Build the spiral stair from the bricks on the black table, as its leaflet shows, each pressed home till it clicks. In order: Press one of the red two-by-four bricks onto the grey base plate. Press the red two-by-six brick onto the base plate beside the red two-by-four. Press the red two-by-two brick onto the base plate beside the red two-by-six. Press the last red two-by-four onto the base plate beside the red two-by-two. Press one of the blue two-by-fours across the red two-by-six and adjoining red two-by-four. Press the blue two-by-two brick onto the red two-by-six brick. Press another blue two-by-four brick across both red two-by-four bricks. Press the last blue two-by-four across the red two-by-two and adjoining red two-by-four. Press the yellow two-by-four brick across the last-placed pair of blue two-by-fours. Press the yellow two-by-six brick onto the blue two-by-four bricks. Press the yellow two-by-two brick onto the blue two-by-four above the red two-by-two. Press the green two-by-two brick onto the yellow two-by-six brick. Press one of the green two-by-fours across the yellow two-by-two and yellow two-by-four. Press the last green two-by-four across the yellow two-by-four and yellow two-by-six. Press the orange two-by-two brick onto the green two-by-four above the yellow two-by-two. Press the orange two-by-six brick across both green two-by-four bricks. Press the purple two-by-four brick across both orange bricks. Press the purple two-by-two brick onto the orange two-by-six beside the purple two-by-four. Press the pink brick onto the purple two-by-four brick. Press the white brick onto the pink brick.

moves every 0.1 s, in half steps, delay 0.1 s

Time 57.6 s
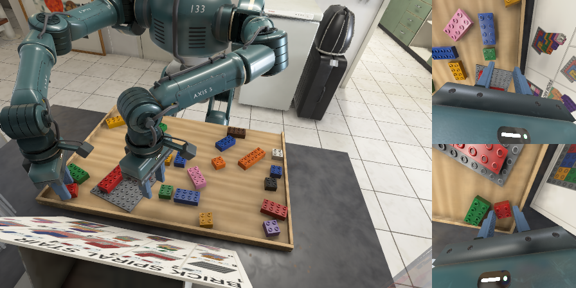C544 R418630342500600500528500404038e401561414 L474614336500600500458500409040e535549380

R500502500
R500500500500500500480
hold
hold
hold
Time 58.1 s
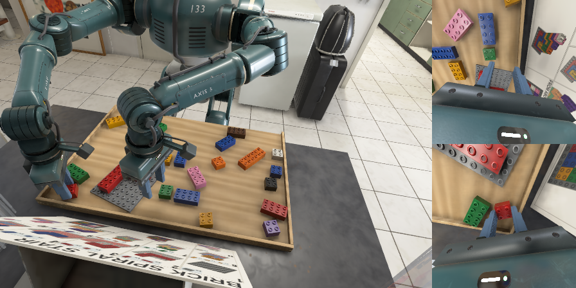C544 R418630342500600500528500404031e401562414 L474614336500600500458500409040e535549380

R500496500
R500470500
R501446504
R509450528
R514470556e442460527
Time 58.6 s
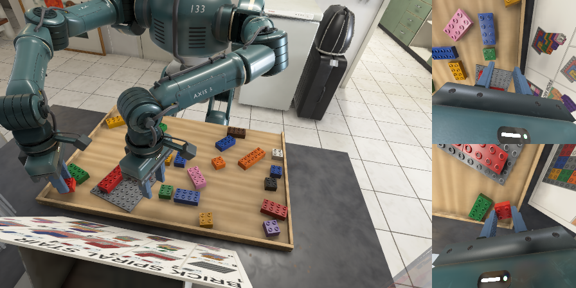C544 R418623343500600499528499404031e400558414 L474614336500600500458500409040e535549380

R519490581e435462534
R523504590
R523516585503500500500
R519526569
R513532547
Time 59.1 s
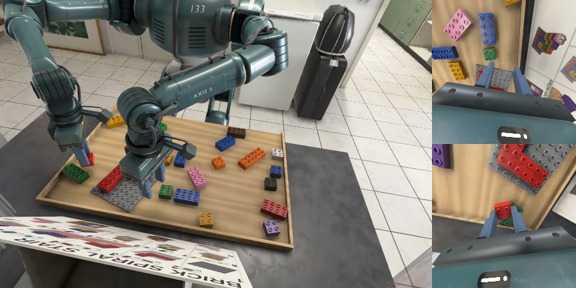C544 R424623364500600499529500404031e384550424 L474614336500600500458500409040e535549380

R509534528
R504530513
R501522504
R500512500
R500504500500500500510
